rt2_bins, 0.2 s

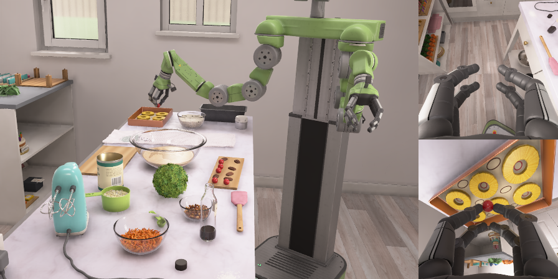R 228 -758 1010, 2 -39 -92, 100 2 1, 15, tips 18 -16 147, 18 16 147, -18 10 144, -18 -10 144. L 475 383 1156, 64 30 -71, 43 -90 0, 31, tips 18 24 147, 18 -23 147, -18 -24 147, -18 23 147. Base. Camera 1854 785 1519, -77 -56 -30, -60 80 3

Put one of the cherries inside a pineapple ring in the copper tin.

0 123 124 128 130 130 125 253 128 128 128 128 128 128 128 128 128 128 128 128 128 128 128 128 128 128 193 128 128 128 128 128 128 128 128 128 128 128 128 128 128 128
